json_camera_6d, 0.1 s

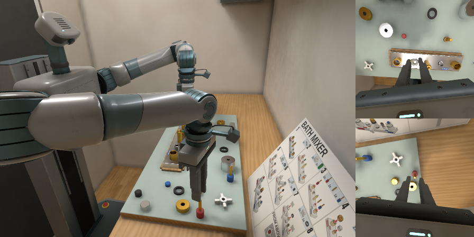R 60 206 600, 5 91 42, -49 39 -78, 26. L 48 -6 975, 5 90 42, 1 42 -91, 23. Base. Camera 556, -5 -91 -42
{"right": {"position": [0.060, 0.206, 0.600], "rotation": [0.872, 0.162, -0.462, -0.487, 0.388, -0.783], "gripper": 0.026}, "left": {"position": [0.048, -0.006, 0.975], "rotation": [0.999, -0.052, -0.014, 0.010, 0.423, -0.906], "gripper": 0.023}, "base": [0.000, 0.000, 0.000]}

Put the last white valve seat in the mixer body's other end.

{"right": {"position": [0.060, 0.206, 0.600], "rotation": [0.872, 0.162, -0.462, -0.487, 0.388, -0.783], "gripper": 0.026}, "left": {"position": [0.018, 0.019, 0.906], "rotation": [0.999, -0.049, -0.013, 0.009, 0.417, -0.909], "gripper": 0.018}, "base": [0.000, 0.000, 0.000]}
